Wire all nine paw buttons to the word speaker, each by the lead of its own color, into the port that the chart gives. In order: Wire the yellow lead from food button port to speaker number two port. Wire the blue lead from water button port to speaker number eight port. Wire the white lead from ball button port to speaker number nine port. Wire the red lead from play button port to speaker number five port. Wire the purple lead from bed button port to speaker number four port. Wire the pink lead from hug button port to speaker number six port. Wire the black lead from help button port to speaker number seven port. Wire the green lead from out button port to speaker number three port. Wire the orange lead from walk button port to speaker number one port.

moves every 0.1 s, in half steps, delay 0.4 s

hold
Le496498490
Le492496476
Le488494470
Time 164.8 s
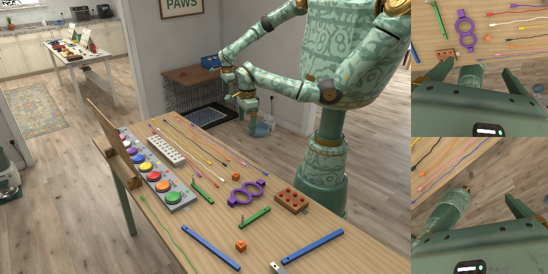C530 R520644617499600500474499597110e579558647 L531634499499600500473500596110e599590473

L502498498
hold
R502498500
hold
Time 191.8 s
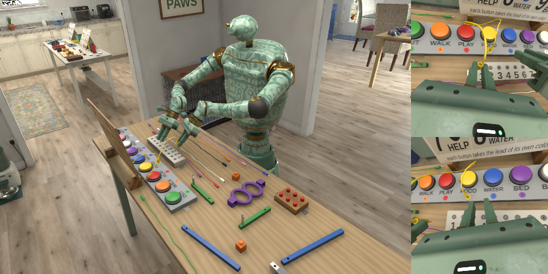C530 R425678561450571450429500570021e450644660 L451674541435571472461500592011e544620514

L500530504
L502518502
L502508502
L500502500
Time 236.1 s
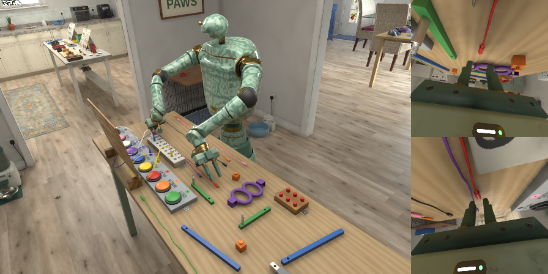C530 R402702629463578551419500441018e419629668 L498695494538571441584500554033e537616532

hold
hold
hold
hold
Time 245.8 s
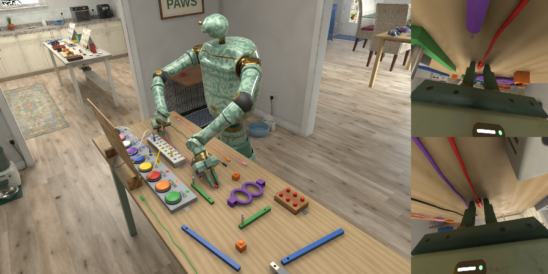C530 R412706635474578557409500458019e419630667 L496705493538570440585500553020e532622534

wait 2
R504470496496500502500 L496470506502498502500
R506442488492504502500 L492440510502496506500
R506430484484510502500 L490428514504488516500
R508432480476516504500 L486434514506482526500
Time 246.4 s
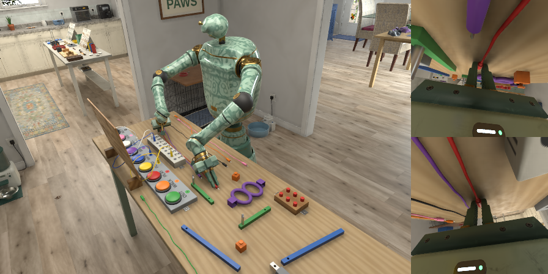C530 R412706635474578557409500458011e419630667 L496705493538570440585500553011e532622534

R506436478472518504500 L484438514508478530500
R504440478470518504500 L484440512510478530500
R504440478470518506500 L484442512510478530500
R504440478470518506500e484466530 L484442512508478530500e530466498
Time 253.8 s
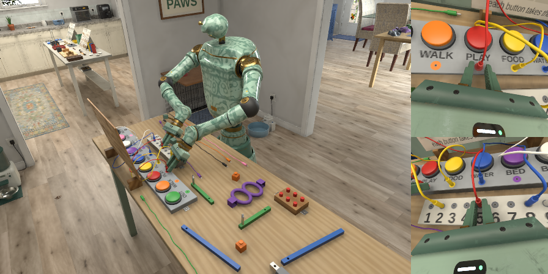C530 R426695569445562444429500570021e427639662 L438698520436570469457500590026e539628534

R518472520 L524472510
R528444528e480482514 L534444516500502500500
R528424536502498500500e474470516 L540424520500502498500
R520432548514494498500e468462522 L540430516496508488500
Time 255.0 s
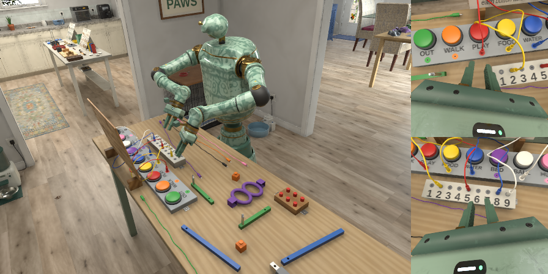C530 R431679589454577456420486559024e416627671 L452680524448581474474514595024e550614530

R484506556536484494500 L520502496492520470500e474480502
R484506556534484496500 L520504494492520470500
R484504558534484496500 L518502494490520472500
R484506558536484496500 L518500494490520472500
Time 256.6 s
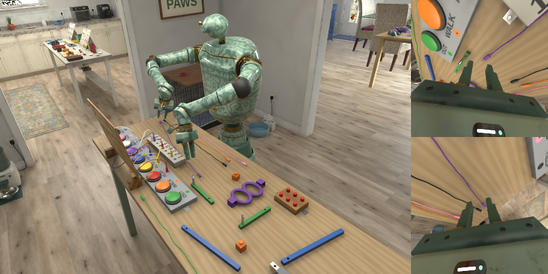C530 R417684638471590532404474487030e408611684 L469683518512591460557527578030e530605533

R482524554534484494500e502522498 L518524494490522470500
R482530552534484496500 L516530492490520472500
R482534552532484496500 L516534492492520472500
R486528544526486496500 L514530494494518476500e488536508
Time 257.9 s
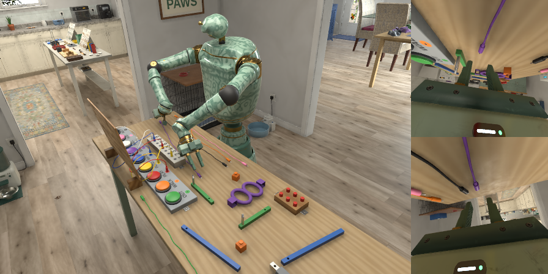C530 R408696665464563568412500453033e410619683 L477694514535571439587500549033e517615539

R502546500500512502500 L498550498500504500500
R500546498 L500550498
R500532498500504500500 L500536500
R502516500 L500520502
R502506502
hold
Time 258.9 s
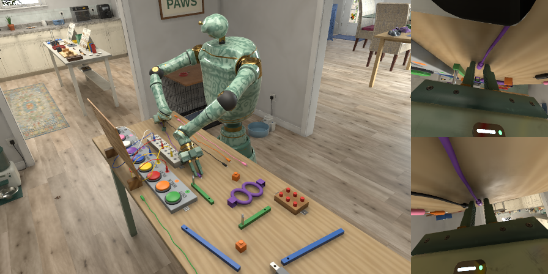C530 R408705664468563571409500459020e412627681 L477705514534571438588500548020e515622541

R502500502
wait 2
R504472496498500500500 L498472506500498502500
R504444490494502500500e488456508 L494442512502496506500
R504432484484510502500e484446518 L490430514504490514500
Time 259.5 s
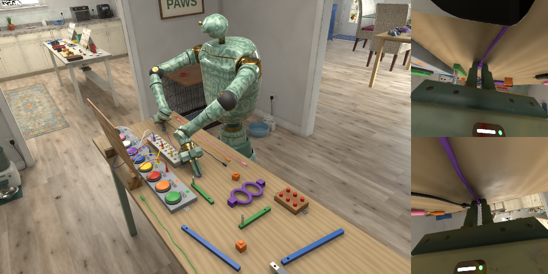C530 R408705664468563571409499459010e412627681 L477705514534571438588500548010e515622541

R504434480476516504500e484444524 L488434514506482524500
R504438478474518504500e484448530 L484440514508478528500
R502442478472518506500 L484442512510478528500
R502444480472518506500 L486444512510478528500
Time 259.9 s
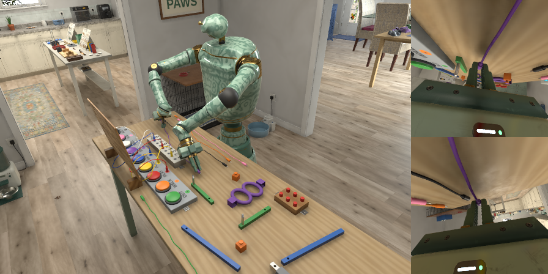C530 R409698663469566569408498461010e411622681 L476697515532573439587503550010e517618539

R502442480472518506500 L486444514508478528500
R504442478470518504500 L486444514508478528500
R502442478470518504500 L484444514510478528500
R500442478472518506500 L484444512510478530500
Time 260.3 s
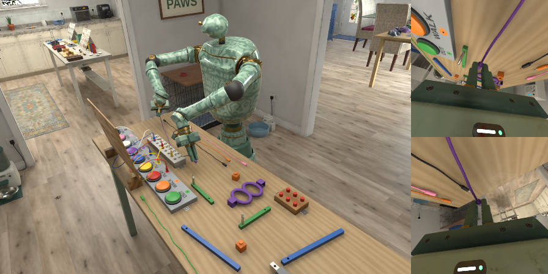C530 R409685658474578557404487474010e407611688 L473684518525582449576516563010e523608536

R500444478472518506500 L484446512508478528500
R500446476472516504500 L484446512508478528500
R498448476472516504500 L482448510508480528500
R496450474472518506500e500488528 L480450510508480530500
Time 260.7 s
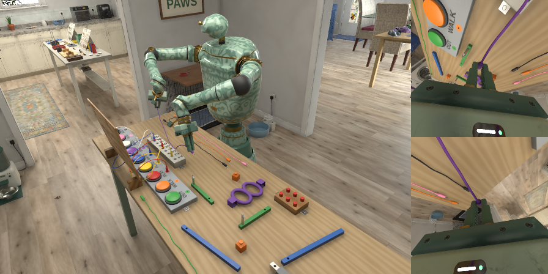C530 R409670652477589540403478494010e406599697 L469670521512591459557527577010e531600533

R494456472472518506500e500492524 L478454510508478528500
R488460468472516506500 L476458508510478528500
R486462464472516506500 L474460508510480530500
R482464462472516504500 L472464506508480530500
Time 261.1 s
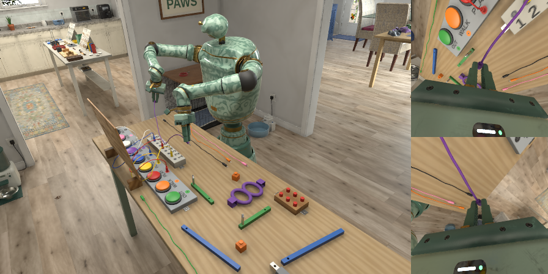C530 R409659647477595522404474512010e406594704 L465659524497594466537533587010e537596532

R480468460470516504500 L470470506508478528500
R476474456470516506500 L466474504508478528500
R472480452470516506500 L464478504508480530500
R468484448472516506500 L464484502508480530500
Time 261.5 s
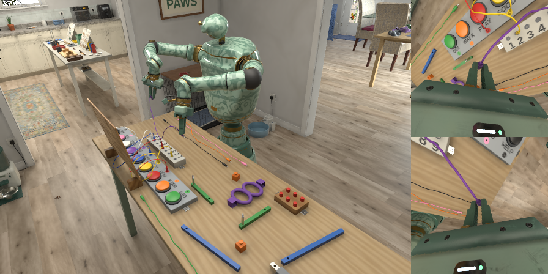C530 R406651640476597507407474527010e406592706 L460651525483594471518532593010e541594532

R464488444472518506500 L462488500508480530500
R458494440470518506500 L460492500508480528500
R454498436468516508500 L460498500508480526500e494506500
R450500434468518508500 L462500498506482524500e494508500
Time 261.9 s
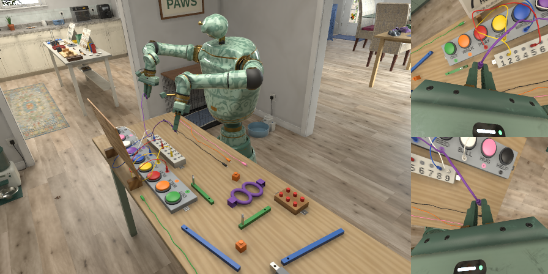C530 R399645629471595488413480546010e406594707 L451645526466590473493526596010e542595532

R452502432468518508500 L464500498506484524500e492510500
R456504434470516506500 L458502500506482526500
R462504436474512506500 L448504502506480528500
R466504428478512506500 L430504506506482526500
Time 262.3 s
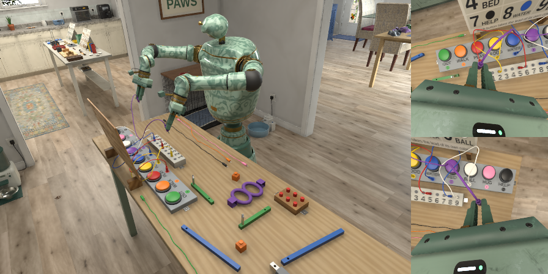C530 R391644617465590473420486559010e405598704 L443645526454584473476518595010e541596532

R472506414482510504500 L416508512506484524500
R484510400488506504500 L406512522504488516500
R498518400 L410514534500496508500
R518536424498504502500 L448528550
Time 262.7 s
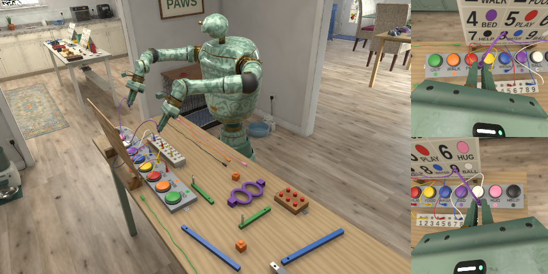C530 R381645602458582461428496570010e406603697 L433645526443576470461507592010e537599532

R538558452498508502500 L492546562e476514510
R544564478498508502500 L528556568500502502500
R544562496500506500500 L548560570
R540560504500506500500 L556562568500502500500
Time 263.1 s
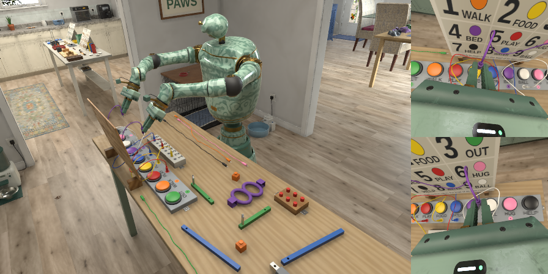C530 R378648582455578457432500573010e410607679 L414649532438571468454500589010e521603537

R540562504500506500500 L558562568500504498500
R542568504500508500500 L554564564
R542574504500508500500e514532486 L550564558e506536500
R534574502500506500500 L538566546500502500500e500538504
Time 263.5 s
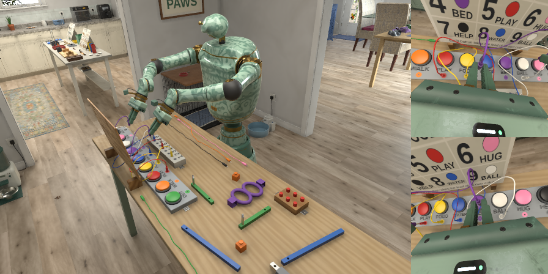C530 R387664577452578460437501577010e414615672 L422663548436570468455500589010e521609536

R522570502500504500500 L526566532e498540506
R514554502 L516554520
R508536502 L510536510
R506520502 L506520506
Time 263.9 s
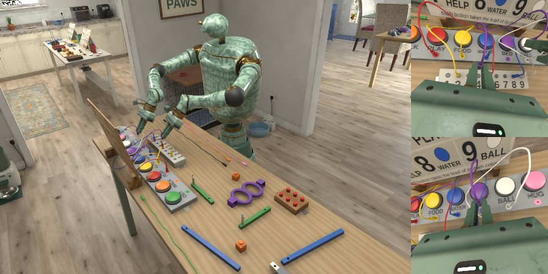C530 R395678578450578462441501580010e416621670 L431675560436571469457500590010e523616536

R504508500 L504510504
R502504500
hold
hold
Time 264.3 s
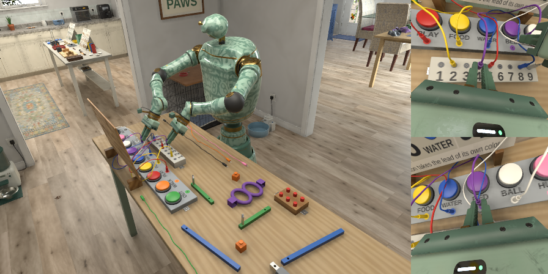C530 R398689578449578463442501581010e418628668 L434686563436571470457500590010e523623537

hold
R500498502
hold
hold
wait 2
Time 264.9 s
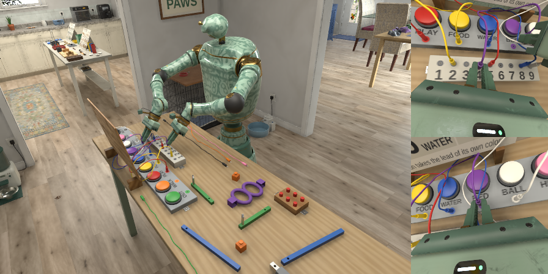C530 R398689578449578463442501581010e419628668 L435687563436571470457500590010e523624538

R502504500 L494502498
R502508500 L486506496
R500510500 L484508494
R498510502 L486508494
R500512502 L492510496
R502514500 L498512500
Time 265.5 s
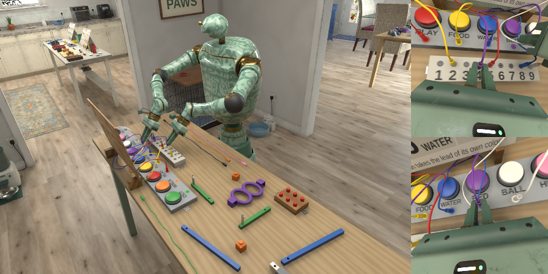C530 R398690578449578463442501581010e419629668 L434687563436571470457500590010e523624538

R502514500 L500514502
R500514502 L500514502
R500514502 L502514502
R500516500 L500518502
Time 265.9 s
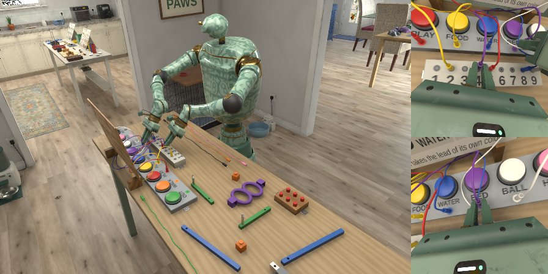C530 R397692578449578463442501581010e419630668 L431689562436571470457500590010e521625539

R500522500 L500522502e494506504
R500522500 L500522502
R500520500 L500520502
hold
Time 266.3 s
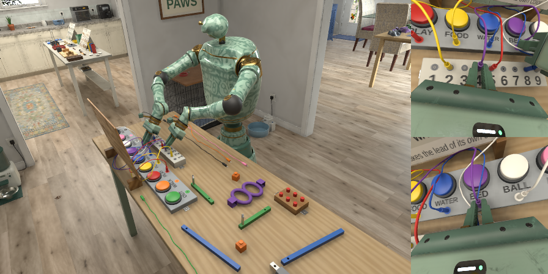C530 R398695578449578463442501581010e420632667 L431692562436570469457500590010e521627539

hold
R500504502 L500506502
R502500502502500498514 L502500502502500498514
R502498502502500498511 L502500502502500498511
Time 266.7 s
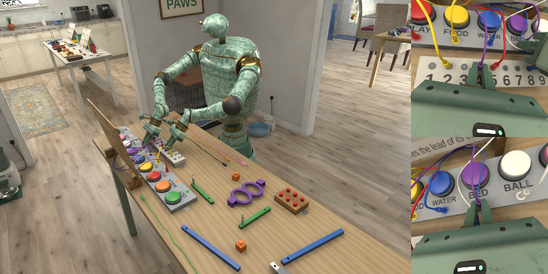C530 R398698578448577462442501581010e421634667 L431695562435570469457501590010e520628540

L500498500
hold
R502498500 L502496502
R510488506e494488504 L512488506
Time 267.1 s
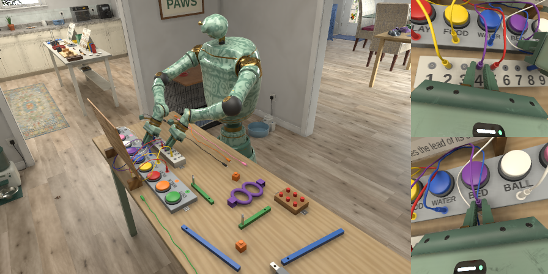C530 R398698578449578463442500581024e421634667 L431695562436570469457500590024e521628540

R520474516 L524474510
R530448524 L534446516
R536426530502500500500 L542426518500502496500e526458480
R538430542512492498500 L554432510498508488500e532446478
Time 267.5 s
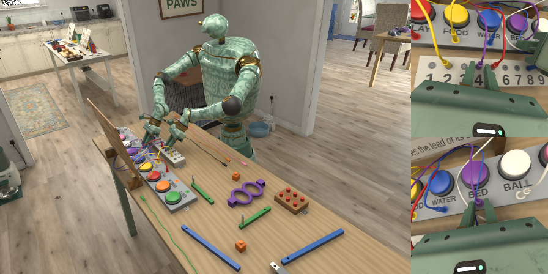C530 R398697578449578463442501581021e421633667 L431694562436571470457500590021e520628540

R538448554522484496500 L566450500494514480500e538444478
R532472556528480496500 L566474490492518474500
R526492556530478494503 L562494484492520470503
R522500554530478494500 L560504482494520468500
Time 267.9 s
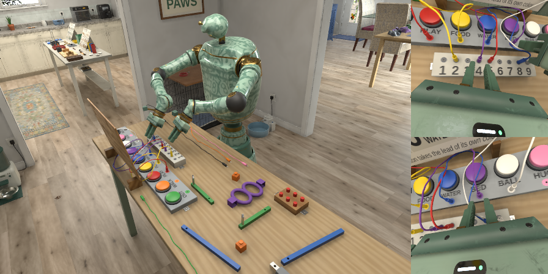C530 R405685584450578463441500581021e416628672 L440682565437572471459501591021e525622536

R522504554530478494500 L560506482494518468500
R522504554530478494500 L560506482492520468500
R522504556530478494500 L560506482492520470500
R522502556530478496500 L562506480492520470500
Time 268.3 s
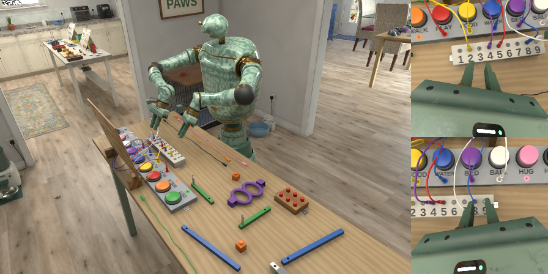C530 R412680596458586472429487569024e412620677 L453677563448581474473513595024e534613532

R522502556530478496503 L562504480492520468503
R522502554530478494500 L562504480492520468500
R520502554530478494500 L560504480492520468500
R520502554530478494500 L560506480494518470500
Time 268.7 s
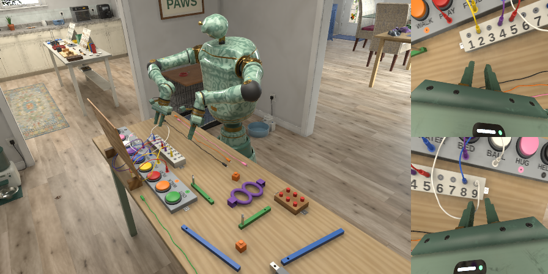C530 R417681608465592485418477552024e410617681 L466679559463590475491523597024e541608531

R520502556530476494500 L562504480494518470500
R520502556530478496500 L562504478492520468500
R520500556530478496503 L560502478492520468503e508488502
R520500556530478494500 L560504478492520468500e510488500
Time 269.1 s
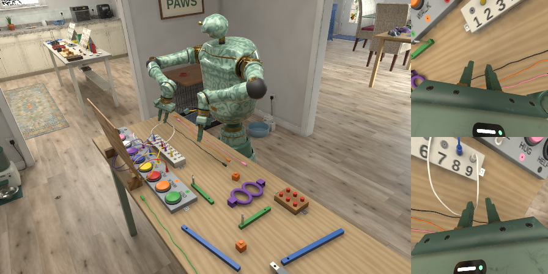C530 R422682621470595502409471528027e409613683 L481680553483595474514529595027e548604530

R520500556530478494500 L560502478492520470500e512488500
R520502554530478496500 L560504478492520470500e514502500
R518502554530478496500 L560504478492520470500e518514500
R518504554530478494500 L560506478492520468500e512514500
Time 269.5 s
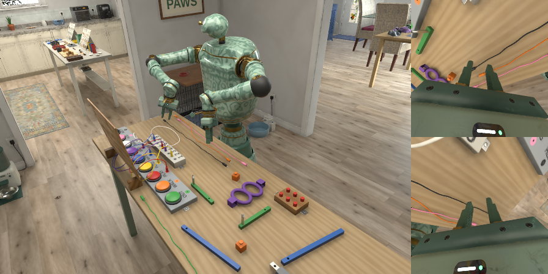C530 R426682631471595515405470508030e408611684 L492681549498595470532529590030e551603530

R518506554530478494500 L560508478492520468500e512514500
R518510554530478496500 L560512478492520470500e518518500
R518514554530478496500 L558514478492520470500e520526500
R520518554530478496500 L558520478492520470500e516532502
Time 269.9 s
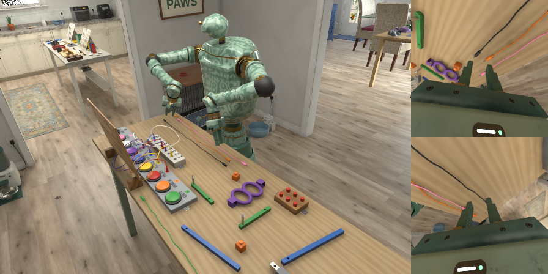C530 R430683645471590533405475483030e409608683 L507682544516591462553524581030e555604530

R518524552528478496500 L558526478490520470500e516534502
R518532552528478494500 L558530476490520470500
R518534550528478494500 L556534478492518472500e510530504
R514530542524482496500 L546530482494516476500e512530504
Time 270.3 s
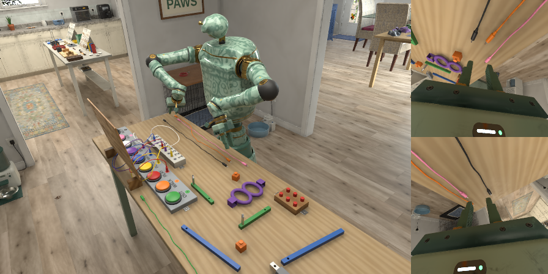C530 R434686656467582547409485462030e410609679 L520686539530584454569514571030e560609530

R510522530518486498500 L534520488496512482500e510524504
R506510518 L518510494e504510502
L506502498498502498500e500500500
Le498500500
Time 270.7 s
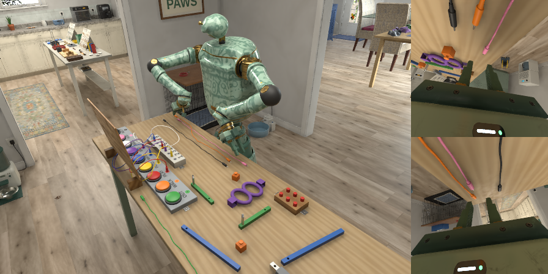C530 R438693666462574556415496448030e411614676 L530692534539574445579504561030e562614531

hold
R500500500
hold
L500500502
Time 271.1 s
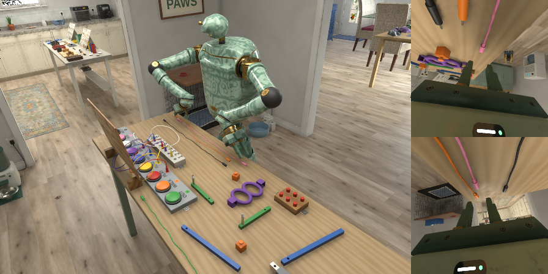C530 R438695669460571558417500444030e413617674 L534694533540571442582500557030e563617531

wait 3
R504526498500498500488 L500526498500500500493
R506550496500498500487 L502550496500500500492
R504550498 L502550498
R502538500 L500536500
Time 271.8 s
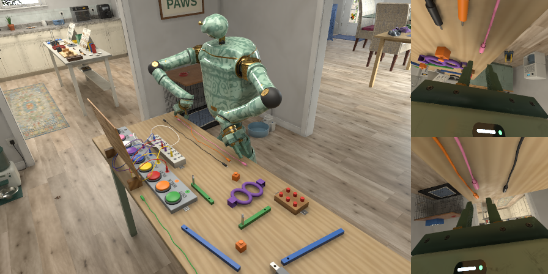C530 R438695669460571558417500444030e413617674 L534695533540571442582500557030e563617531

R500520502 L500518502
L500506502
R500502500
hold
